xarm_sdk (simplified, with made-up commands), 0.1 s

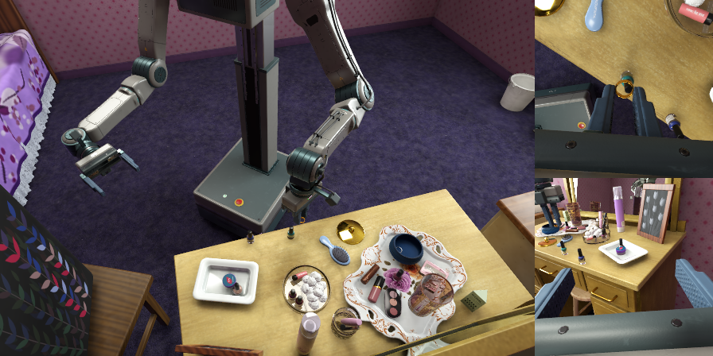R 671 7 941, 17 98 -10, 99 -17 0, 106. L 494 507 883, 3 3 -100, 97 -24 2, 18. Camera 972 682 1655, -55 -32 -77, -49 87 -1
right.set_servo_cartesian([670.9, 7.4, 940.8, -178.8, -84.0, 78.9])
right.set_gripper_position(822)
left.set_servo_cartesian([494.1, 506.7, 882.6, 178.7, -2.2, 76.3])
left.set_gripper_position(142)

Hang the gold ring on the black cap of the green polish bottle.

right.set_servo_cartesian([670.7, 7.4, 941.0, -178.8, -84.1, 78.9])
left.set_servo_cartesian([500.0, 486.3, 867.8, 180.1, 0.2, 75.0])
left.set_gripper_position(0)
